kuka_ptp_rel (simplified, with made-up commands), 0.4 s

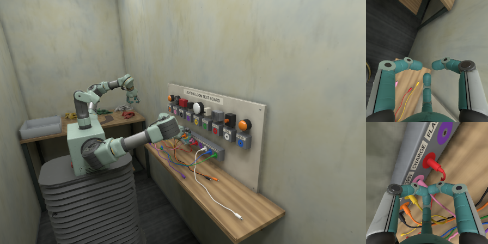R joints 112 29 -107 110 -142 87 63, 606 -106 99, 68 0 -74, -74 0 -68, 1, tips 0 -6 129, 8 4 133, -9 5 133. L joints 158 57 -129 104 -141 135 40, 435 484 283, 29 51 -81, 40 71 58, 22, tips 0 19 133, 16 -10 133, -17 -9 133. Torso joints 216. Base. Camera 5 -1182 640, 44 84 -31, 88 -48 -4

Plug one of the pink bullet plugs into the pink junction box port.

R: PTP_REL {A1 -0.44, A2 -0.40, A3 0.19, A4 -2.17, A5 0.60, A6 -0.90, A7 -1.26}
R: GRIP(0.0)
L: PTP_REL {A1 -0.13, A2 -0.05, A3 0.04, A4 -0.10, A5 0.02, A6 -0.07, A7 0.02}
L: GRIP(22.1)
